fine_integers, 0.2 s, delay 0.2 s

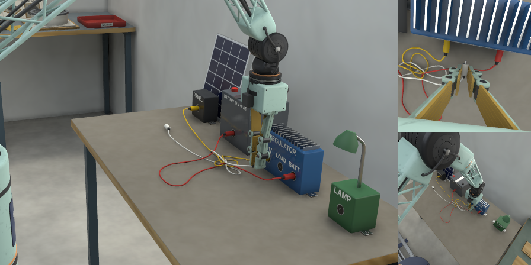R 839 -1 874, -1 1 -100, 4 -100 -1, 14. Camera -2 -1384 1552, 40 85 -35, 91 -41 3
83946,-98,87375,-31310,-566,160,1449

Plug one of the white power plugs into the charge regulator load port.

86771,-1289,86586,-31394,-67,7,0
